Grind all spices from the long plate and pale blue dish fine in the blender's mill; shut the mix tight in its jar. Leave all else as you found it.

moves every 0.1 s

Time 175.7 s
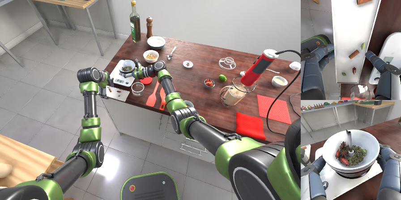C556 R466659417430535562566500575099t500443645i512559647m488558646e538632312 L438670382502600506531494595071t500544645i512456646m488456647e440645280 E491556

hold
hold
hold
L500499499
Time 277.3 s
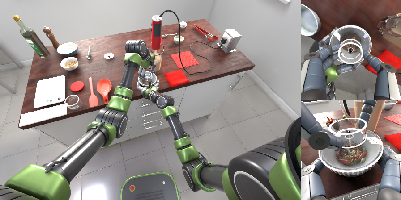C556 R498662398489535593599500512099t500443645i512559647m488558647e551651267 L498647399500600500569500573047t500533645i512468646m488469646e465618307 E491556

hold
hold
hold
hold
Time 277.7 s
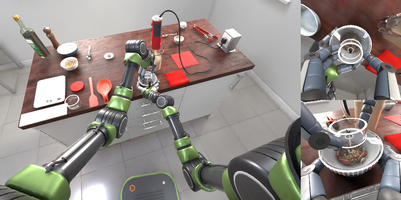C556 R498662398489535593599500512099t500443645i512559647m488558647e551651267 L498647399500600500569500573047t500533645i512468646m488469646e465618307 E491556

hold
hold
hold
hold
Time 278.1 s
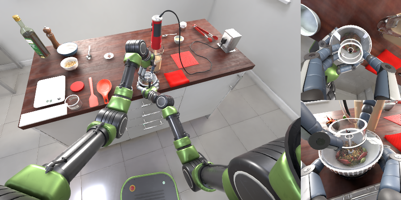C556 R498662398489535593599500512099t500443645i512559647m488558647e551651267 L498647399500600500569500573047t500533645i512468646m488469646e465618307 E491556

hold
hold
hold
hold
